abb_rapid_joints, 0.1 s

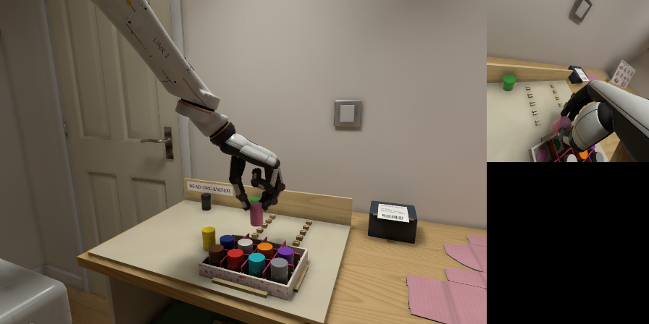R joints 11 23 114 -71 30 87, 639 -185 138, 1 -1 -100, 63 -78 2, 25, tips 22 42 176, 33 88 178, 9 88 177, -14 60 79, -31 60 72. Torso joints 569. Base. Camera -26 -471 410, 88 42 -22, 43 -90 -2
MoveAbsJ [11.0,23.0,113.8,-71.2,30.3,86.7], vmax, fine, tool0;
g_MoveTo 25.0;
Set_thumb [21.7,42.0,176.1];
Set_index [33.4,88.2,177.6];
Set_middle [9.3,88.4,177.3];
Set_ring [-14.1,60.2,79.5];
Set_little [-31.1,59.6,72.3];
Set_torso [568.8];
Set_base [0.0,0.0,0.0];

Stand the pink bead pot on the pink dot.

MoveAbsJ [9.4,19.1,121.2,-75.2,26.5,91.2], vmax, fine, tool0;
g_MoveTo 10.0;
Set_thumb [24.5,74.8,164.4];
Set_index [30.6,71.2,171.8];
Set_middle [8.5,72.4,170.4];
Set_ring [-14.3,60.6,79.1];
Set_little [-30.2,58.9,72.0];
